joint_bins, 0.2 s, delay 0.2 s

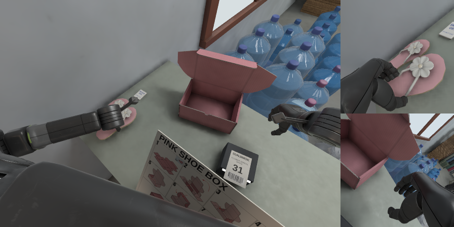R joints 79 66 -100 122 37 -56 70, 440 -249 163, 4 1 -100, 100 9 4, 41, tips 15 19 124, 21 74 125, 4 75 125, -13 75 122, -27 77 109. L joints 10 59 -43 122 13 -99 113, 321 364 51, 1 0 -100, -44 -90 0, 49, tips 15 -13 124, 20 -77 125, 4 -78 125, -12 -80 122, -28 -87 110. Torso joints 368. Base. Head 17 56. Camera 60 22 667, 53 16 -83, 29 -96 0

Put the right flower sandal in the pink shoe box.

128 128 128 128 128 128 128 107 128 128 128 128 128 128 128 128 128 128 128 128 128 128 128 138 128 128 132 133 130 110 91 128 128 128 128 128 128 128 128 128 128 128 128 128 128 128 128 128 128 128 128 128
